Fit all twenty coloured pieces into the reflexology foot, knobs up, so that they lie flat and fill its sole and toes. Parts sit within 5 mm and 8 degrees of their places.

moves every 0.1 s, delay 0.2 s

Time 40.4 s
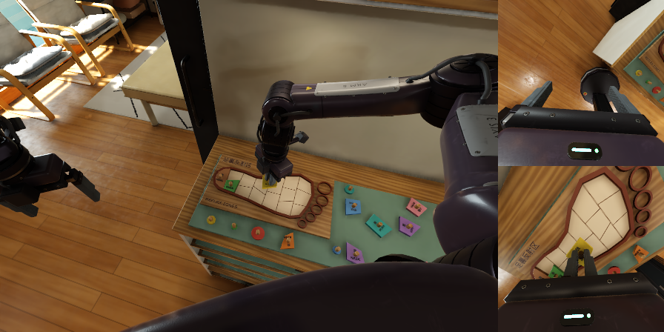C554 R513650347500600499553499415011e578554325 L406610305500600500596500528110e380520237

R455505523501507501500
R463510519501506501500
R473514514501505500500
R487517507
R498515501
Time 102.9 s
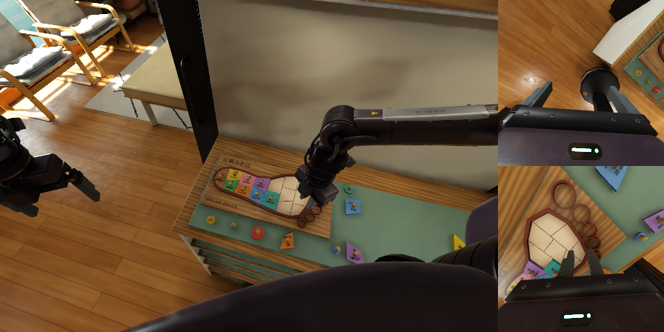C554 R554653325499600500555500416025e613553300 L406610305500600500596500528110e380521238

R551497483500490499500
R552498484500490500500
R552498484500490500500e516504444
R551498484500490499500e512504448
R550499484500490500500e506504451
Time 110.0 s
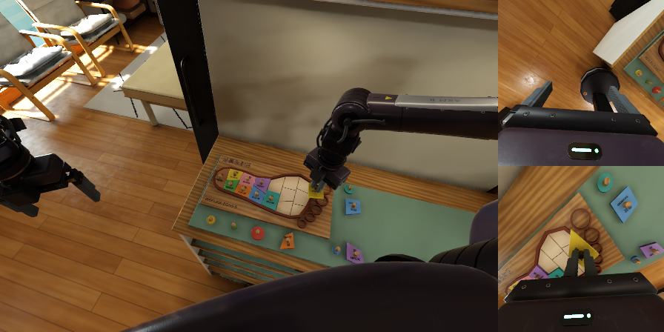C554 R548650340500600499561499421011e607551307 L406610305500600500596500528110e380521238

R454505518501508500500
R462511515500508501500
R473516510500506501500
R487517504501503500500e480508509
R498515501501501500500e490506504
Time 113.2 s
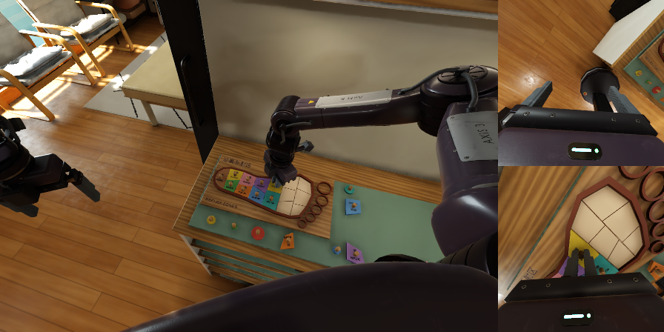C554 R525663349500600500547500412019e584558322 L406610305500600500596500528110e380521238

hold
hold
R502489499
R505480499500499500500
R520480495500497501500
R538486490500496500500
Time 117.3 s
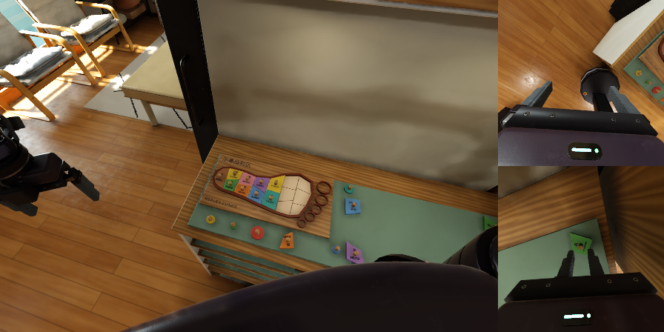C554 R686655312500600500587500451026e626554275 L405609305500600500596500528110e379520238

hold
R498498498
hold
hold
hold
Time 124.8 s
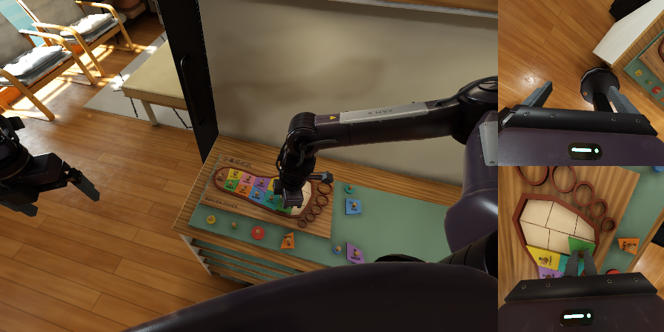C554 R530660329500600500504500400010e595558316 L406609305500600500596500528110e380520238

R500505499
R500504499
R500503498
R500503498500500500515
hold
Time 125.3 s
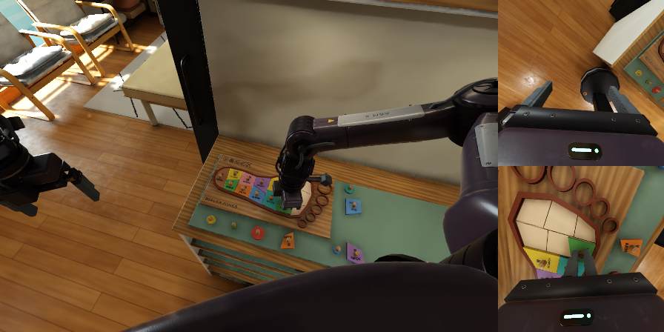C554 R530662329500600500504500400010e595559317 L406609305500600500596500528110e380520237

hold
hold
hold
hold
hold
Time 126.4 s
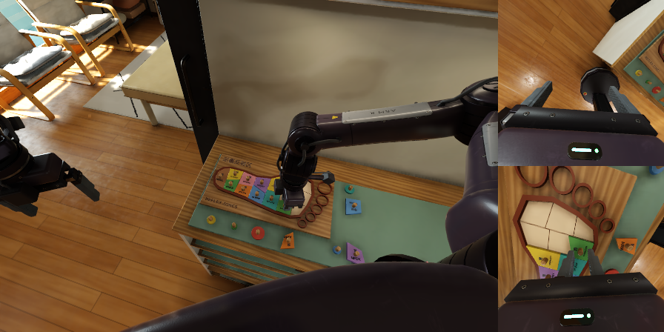C554 R534656327500600500504500400025e599556314 L406609305500600500596500528110e380520237

R548492477500501500500e541497458
R550494477500501500500
R549495477500501500500
R548496476500502500500
R548497476
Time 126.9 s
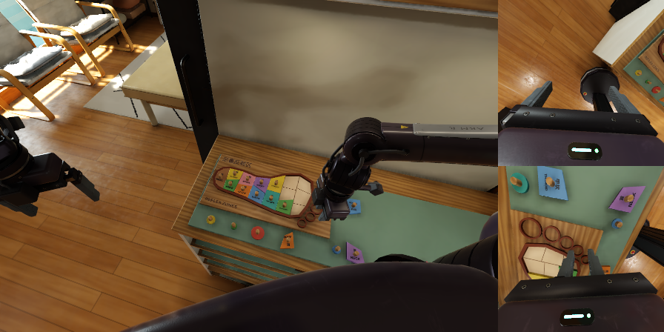C554 R562652314499600501502501400025e621554288 L406609305500600500596500528110e380520238

R549498477500501499500
R549498477500501499500e510498436
R548498476e504498436
R548498476500501500500e498495440
R549499477500502500500e494494447
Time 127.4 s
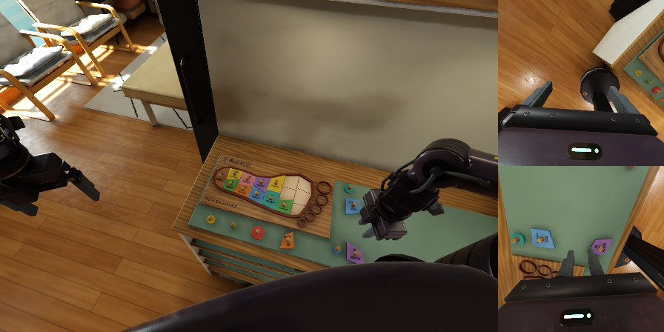C554 R588651302500600500500500400025e629552251 L406609305500600500596500528110e380520238

R548499477e491494454
R548499477500501499500e489493461
R548500476500501499500e489491470
R548501476500501500500e489491474
R549501477500501500500e490494479
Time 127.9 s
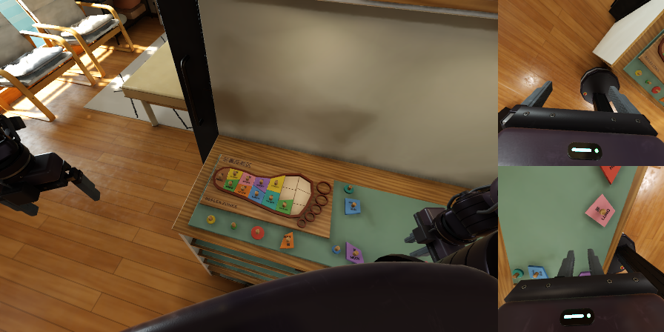C554 R615651289500600500497500400025e624548226 L405610305500600500596500528110e380520239

R549502477500502500500
R547502477
R542503479500501499500
R536505482500501499500
R526505487
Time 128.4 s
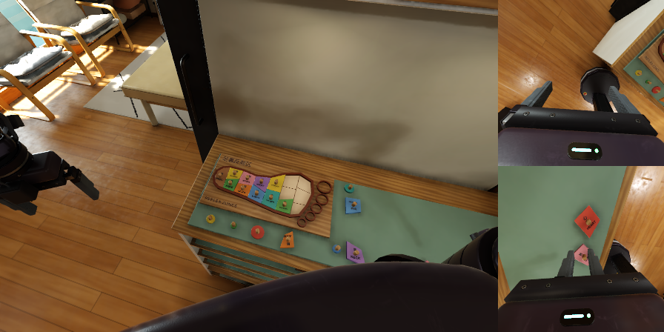C554 R638652278500600500495500400025e620543218 L405608305500600500596500528110e380520239

R516505491500501500500e503492507
R508503495
R502501498
hold
hold
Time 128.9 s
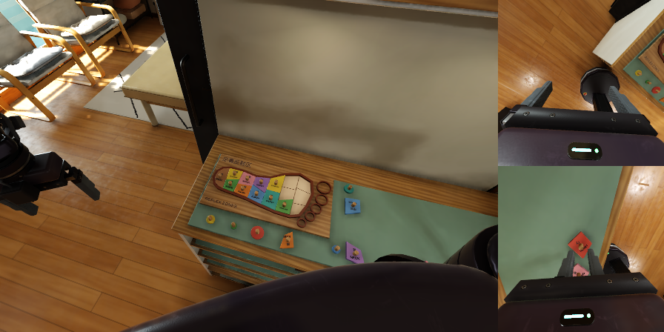C554 R647655274500600500494500400025e620542220 L405609305500600500596500528110e379520239

hold
hold
R499499499
R498499499
hold
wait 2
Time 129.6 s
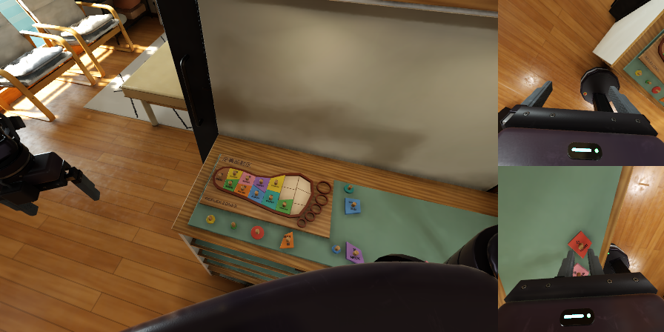C554 R646655275500600500494500400025e620542220 L405609305500600500596500528110e380520239

R499508499
R499518499
R500520500
R500518500
R500513499
R500507499501501499500
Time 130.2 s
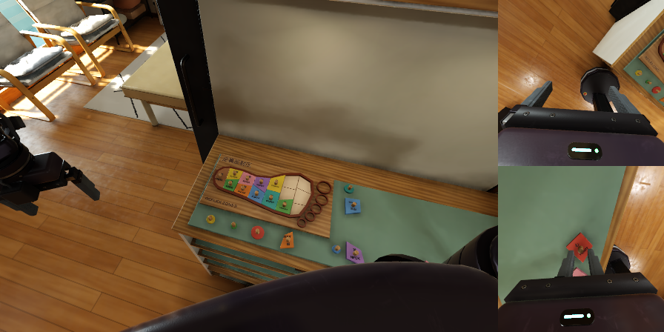C554 R646662275500600500494500400025e622545223 L405609305500600500596500528110e379520239

hold
R499500499500500500500
hold
hold
R500499499500500500475
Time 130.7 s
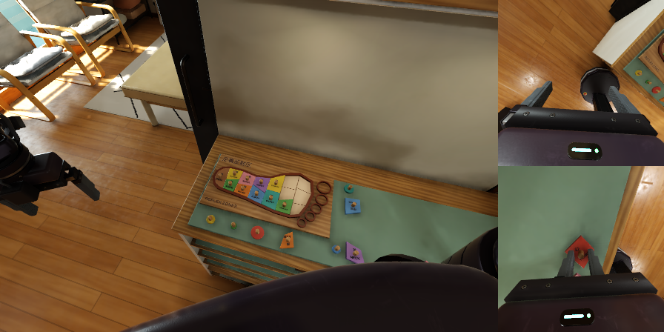C554 R647665275500600500493500400025e623546224 L405609305500600500596500528110e380520239

hold
hold
hold
hold
hold
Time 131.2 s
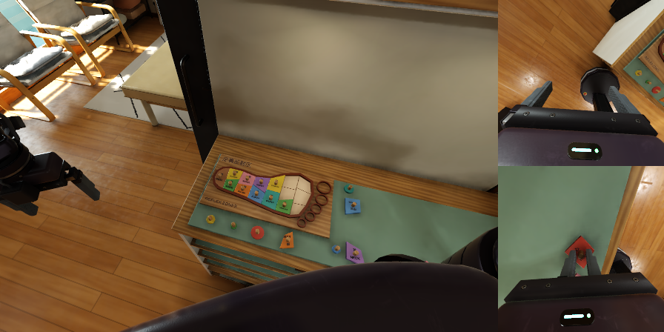C554 R647665275500600500493500400011e623546224 L405609305500600500596500528110e380520239

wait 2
R499489499
R497480500500499500500e496493492
R485477506500497500500e496493493
R472479515500495500500e498493497
R462484520500494500500e501496504
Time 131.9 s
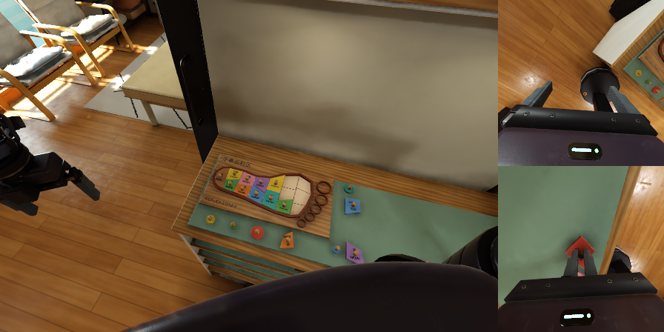C554 R644659276500600500495500400011e621544221 L405609305500600500596500528110e379520239

R456489524500493500500e504500509
R454492526500493500500e507503515
R455493526500493501500e509505520
R455494525500493501500e510507524
R454495525500493500500e510510529
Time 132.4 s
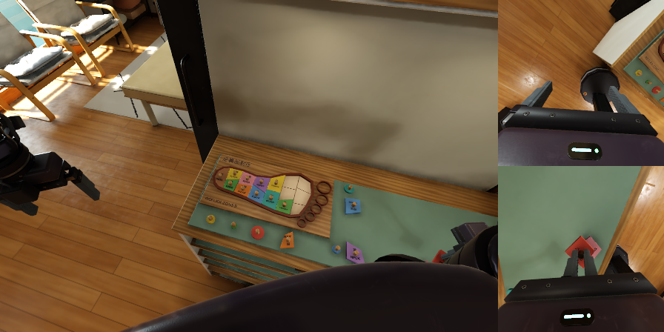C554 R621653290500600500508500400011e624544227 L405610305500600500596500528110e380520239

R454496525500492500500
R454496525500492500500
R455496526500493500500
R455497526500493501500
R454497525500493501500
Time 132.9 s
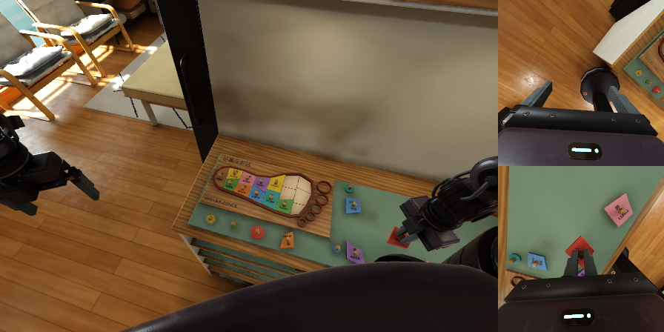C554 R598650303501600500521500402011e629548247 L405609305500600500596500528110e380520238

R454498525501493500500
R454498526501493500500
R455498525500493500500
R455499525500493500500
R454500525500493500500e473504558
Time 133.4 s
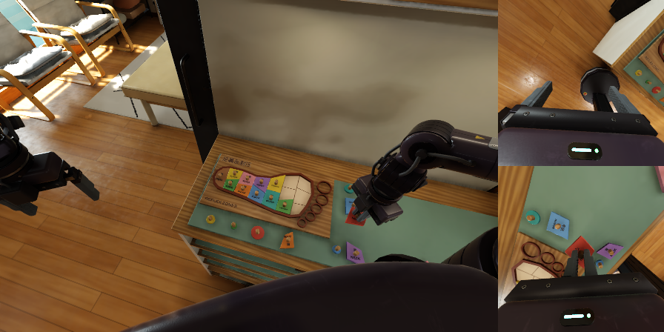C554 R571649319500600500535500406011e625553278 L406609305500600500596500528110e380520238

R454500525500493500500e470500554
R455501526501493500500e467501548
R455503525500493500500
R456505524500493501500
R464510520501494501500
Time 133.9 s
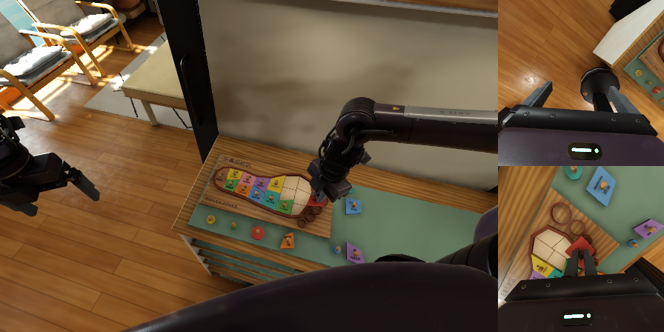C554 R548650332500600500546500411011e608555306 L406609305500600500596500528110e380520238

R475516513501495500500
R488518506501497500500
R497515501
R501509499
hold
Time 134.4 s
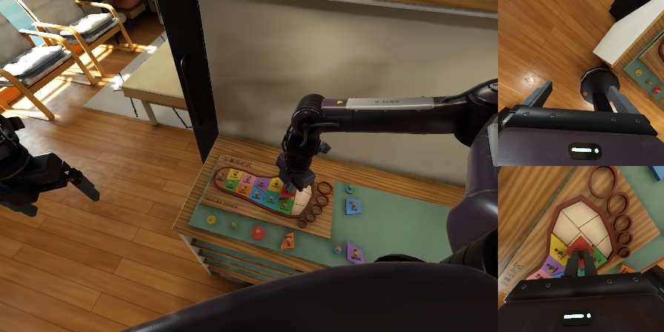C554 R534658340501600500554500416011e597559315 L406609304500600500596500528110e380520237

hold
hold
hold
hold
R501499499
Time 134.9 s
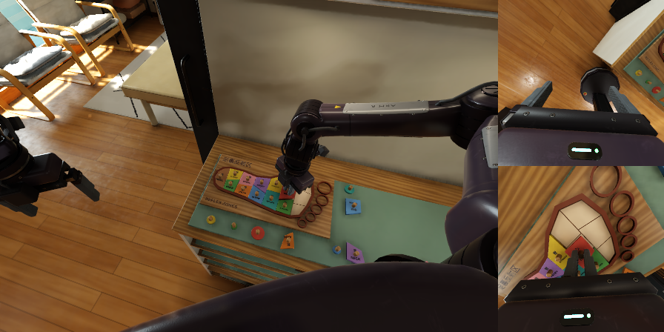C554 R534659340500600501554500416011e596560315 L406609305500600500596500528110e380520237

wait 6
R501501499500499500500
R501502499
R501504499
R501505499
R500504499
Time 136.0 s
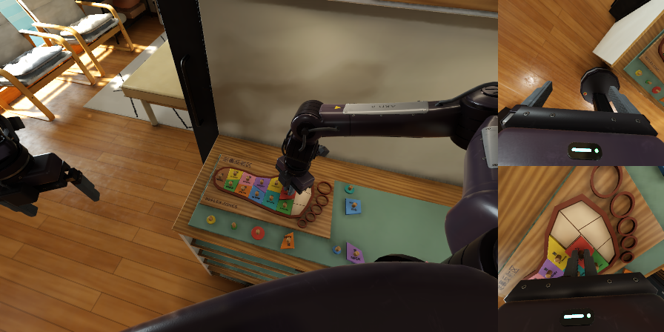C554 R534660340500600500555500416011e596560315 L406609305500600500596500528110e380520237

R500504499
R500503499
R501502499500500500515
hold
hold
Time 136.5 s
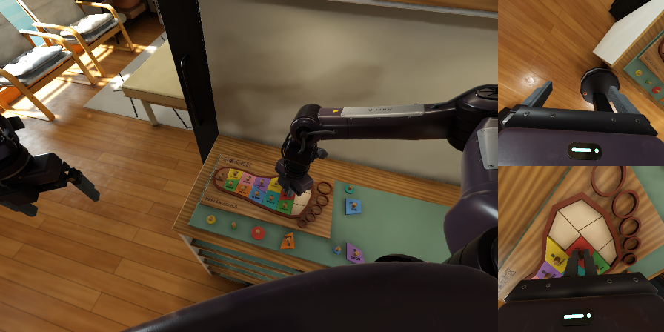C554 R534663340500600500555500416011e596561315 L406609305500600500596500528110e380520238

hold
hold
hold
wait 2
R500490499
R503481499500501500500
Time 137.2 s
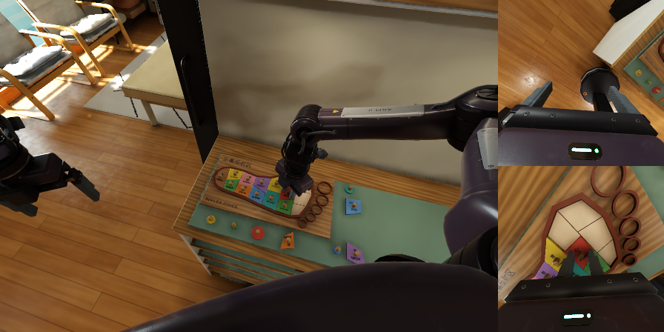C554 R534662340500600500555500416026e596561315 L406609305500600500596500528110e380520237

R516477496500504500500
R530478492500506500500
R542484491500508500500
R548490490500508500500
R550494490500508500500
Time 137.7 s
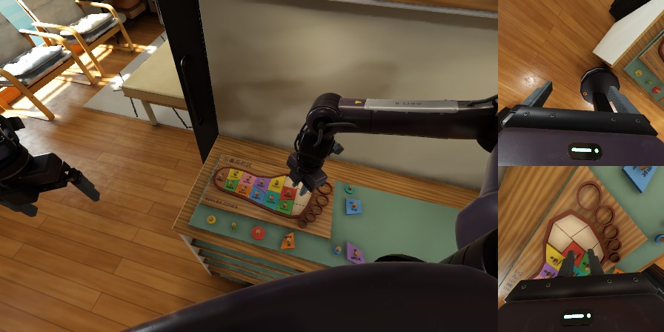C554 R546653338500600500547500412026e607557307 L406609305500600500596500528110e380520237

R550496490500508500500
R550498490499508500500
R549501490499507500500
R544504490500507500500
R536505491500508500500
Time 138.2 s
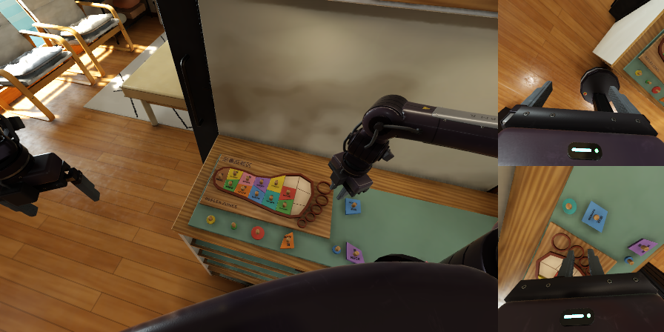C554 R573651333500600500534500406026e622554285 L406609305500600500596500528110e380520238

R525507494500508500500
R515508497500507499500
R506504499500505499500
R501500499
hold
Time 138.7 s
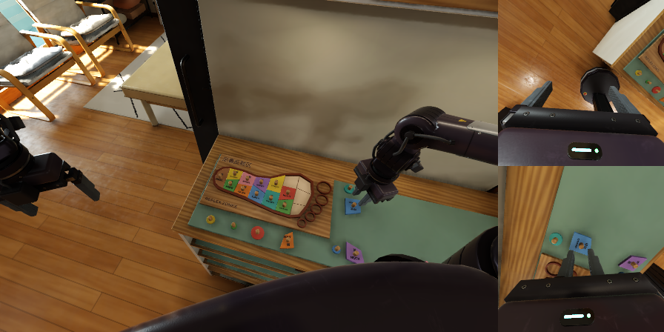C554 R586655330500600500521500402026e625553278 L406609305500600500596500528110e380520238

hold
hold
hold
R500509499501499500500
R499518499
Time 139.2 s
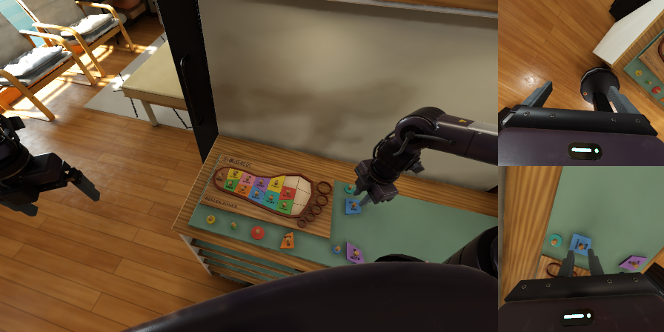C554 R586655331500600500521500402026e625553277 L406609305500600500596500528110e380520238

R499520498
R500518499
R500513499
R500507499
R500503499
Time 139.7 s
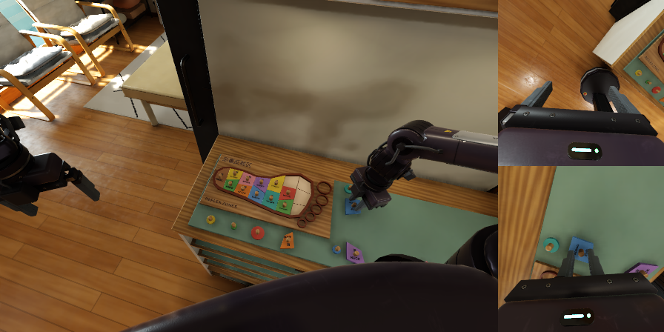C554 R586664330500600500522500402026e624554281 L406609305500600500596500528110e380520238

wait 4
R499499499500500500474
hold
hold
hold
R500499499
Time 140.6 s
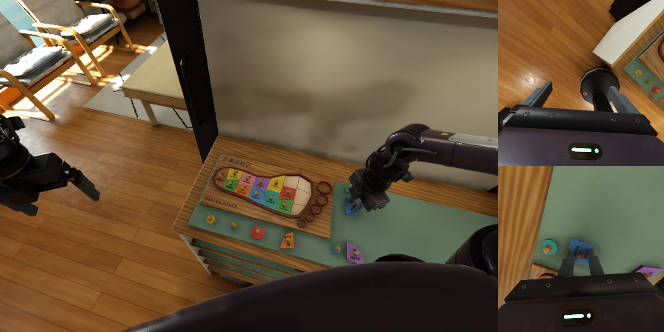C554 R586665330500600500522500402019e624555281 L406609305500600500596500528110e380520238

hold
hold
hold
R500489499
R499479499500499500500
R496478500500488500500
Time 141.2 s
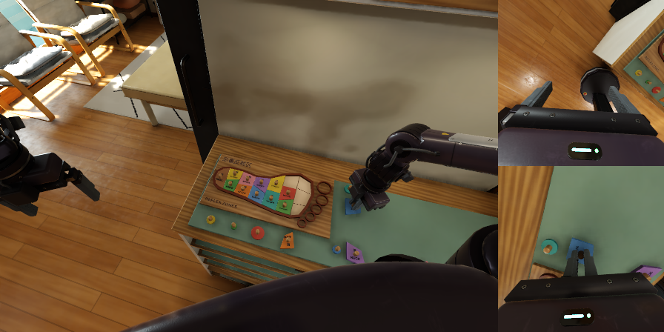C554 R586664330500600500522500402011e624554280 L406609305500600500596500528110e380520238

R493482502500477500500
R489486505500471500500
R484489506500469500500
R482491507500469500500
R482493507500469500500
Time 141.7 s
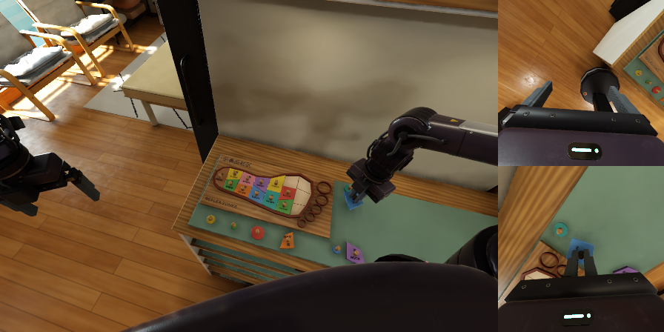C554 R580654333500600500564500423011e624554281 L406609305500600500596500528110e380520238

R482494508500470500500e491500520
R481494507500470500500e491498521
R481494508500469500500
R481495508500469500500
R481496507500469500500
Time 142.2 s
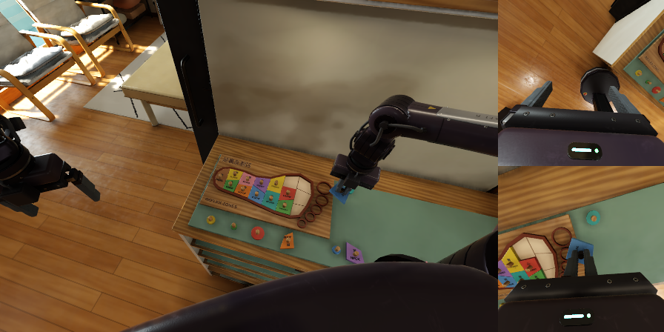C554 R571651337500600500594500467011e620554290 L406609305500600500596500528110e380520238

R481497507500469500500
R481497507501469500500
R481497508501469500500
R481497508500470500500
R481497508500470500500e484498519
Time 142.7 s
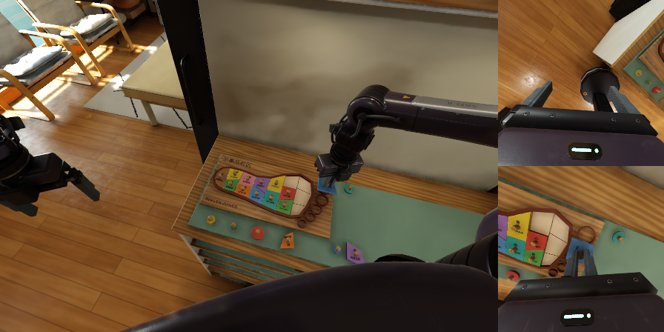C554 R559650343500600500595500532011e614554299 L406609305500600500596500528110e380520238

R481498508500469500500e484497518
R481499508500469500500e484498517
R481500507500469500500e483497517
R481500508500469500500
R482501508501469500500
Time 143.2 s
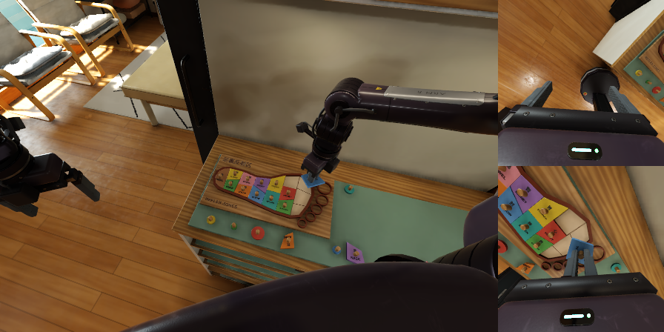C554 R550649347500600500565500576011e606553308 L406609305500600500596500528110e380520237

R482502507500469500500
R483504506500469500500
R485506506500470501500
R490510504500472501500
R494514502501477500500
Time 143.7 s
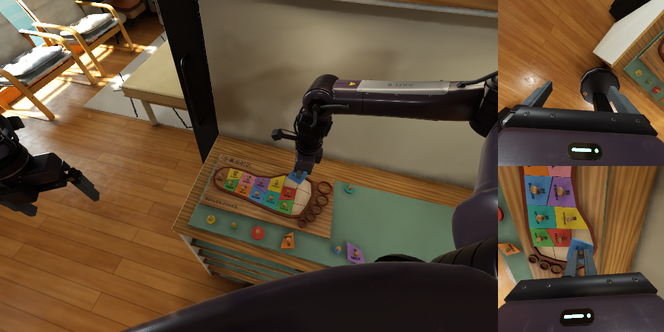C554 R540652351500600500511500599011e597552315 L406609305500600500596500528110e380520237

R497516500501487500500
R500515499500495500500
R500509500
hold
hold
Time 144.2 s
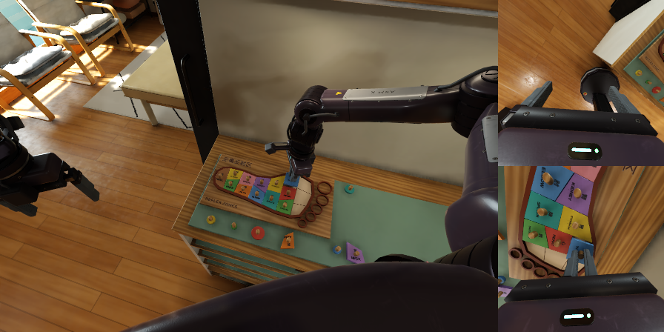C554 R538659352500600500488500599011e594555317 L406609305500600500596500528110e380520237

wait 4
R501500498500501500500
R501501498
R501503499
R501505499
R500505499
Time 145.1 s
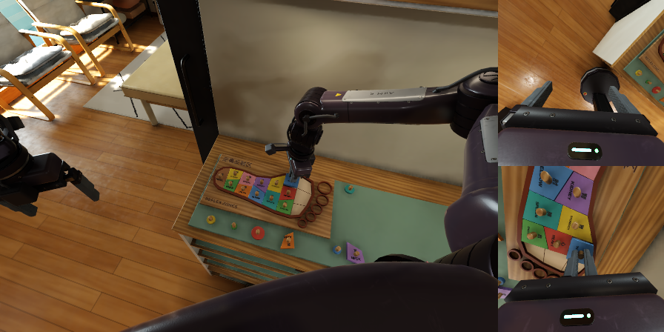C554 R539660352500600500489500599011e594555317 L406609305500600500596500528110e380520237

R500504499
R500503499
R500502499500500500515
R500501499
hold
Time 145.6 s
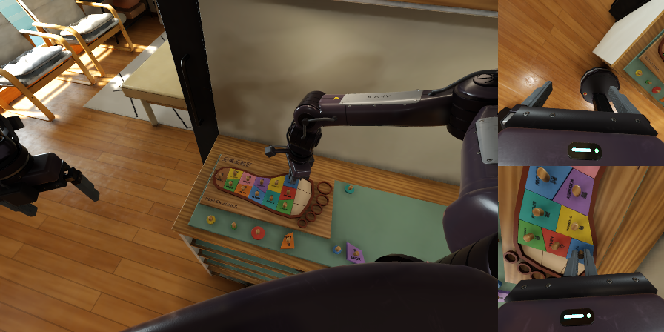C554 R538662352500600500489500599011e593556318 L406609305500600500596500528110e380520237

hold
hold
hold
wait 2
R501490499
R500481497
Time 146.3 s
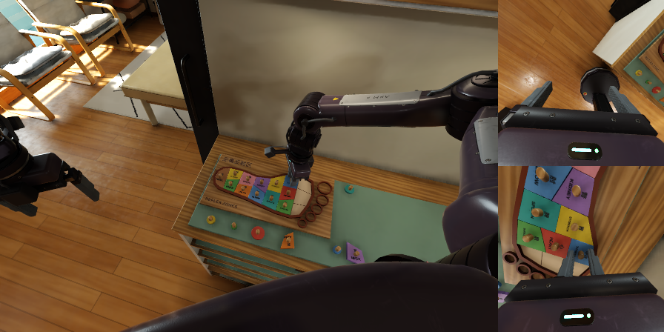C554 R538663352500600500489500599026e593557318 L406609305500600500596500528110e380520237

R498478485
R496479471e509489495
R495483460500499500500
R493488453
R493494450
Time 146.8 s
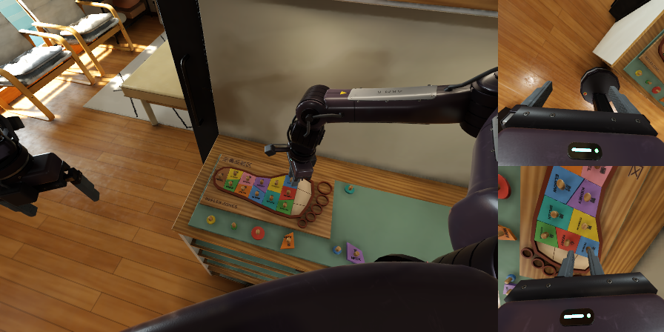C554 R537653344500600500489500599026e598552314 L406609304500600500596500528110e380520237

R493497451500499500500
R493499451
R493501452
R493503457499499500500
R494505464
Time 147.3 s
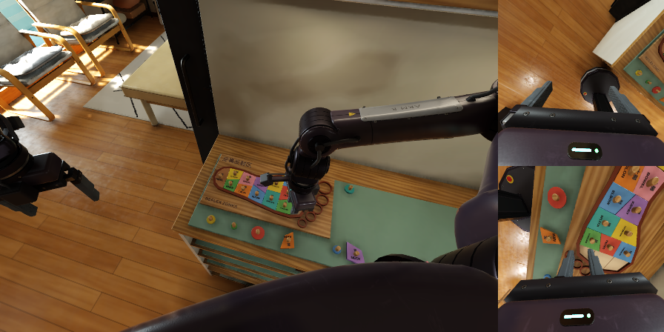C554 R533651317500600501487499599026e601554313 L406609305500600500596500528110e380520238

R497508475
R499508485500499500500
R500505493
hold
hold
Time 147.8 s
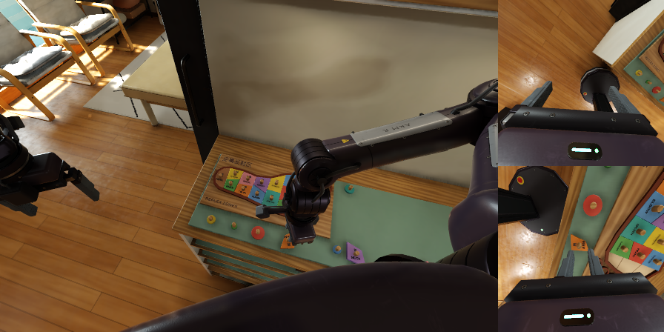C554 R531654303500600500486500599026e598557315 L406609305500600500596500528110e380520238

hold
R500509498e495500503
R500518498e494506503
R500520499
R501518499
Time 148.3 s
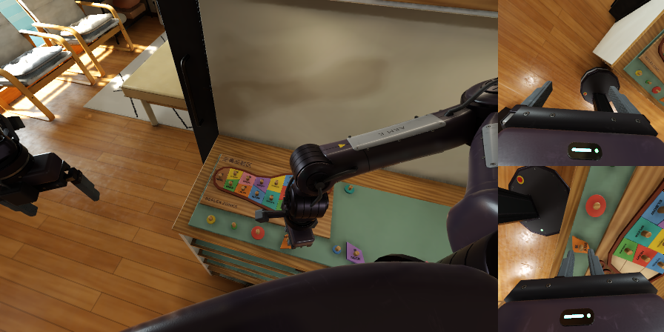C554 R530659303500600500486500599026e596559316 L406609305500600500596500528110e380520238

R501513499
R501508499
hold
R500500499
hold
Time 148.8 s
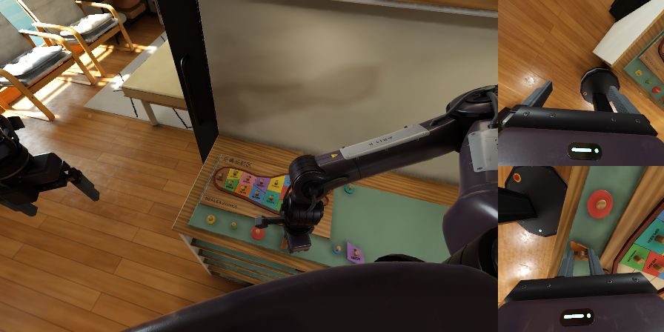C554 R531665302500600500485500599026e595562316 L406609305500600500596500528110e380520238

hold
R500499499500500500474
hold
hold
R501500500
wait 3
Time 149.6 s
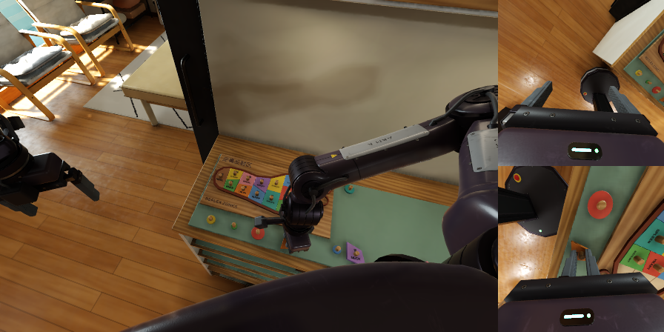C554 R530665302500600500485500599011e595562316 L406609305500600500596500528110e380520238

hold
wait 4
R501491499
R501481500500502500500
R501481500500512500500
R502488500500522500500
